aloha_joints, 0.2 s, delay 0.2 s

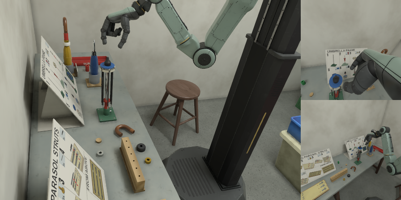R joints 24 11 127 15 -95 24, 591 -117 349, 24 36 -90, 85 -53 2, 31, tips 19 21 148, 19 91 150, 8 52 89, -13 49 80. Torso joints 735. Base. Camera 759 895 757, -29 -78 -55, -96 27 12
[0.411, 0.194, 2.213, 0.255, -1.654, 0.412, 0.27, 0.019, 0.021, 0.148, 0.019, 0.091, 0.150, 0.008, 0.052, 0.089, -0.013, 0.049, 0.080, 0.735, 0.000, 0.000, 0.000]

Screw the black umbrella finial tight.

[0.636, 0.119, 2.195, 0.568, -1.526, 0.449, 0.27, 0.019, 0.021, 0.148, 0.020, 0.091, 0.150, 0.008, 0.053, 0.090, -0.013, 0.049, 0.080, 0.735, 0.000, 0.000, 0.000]
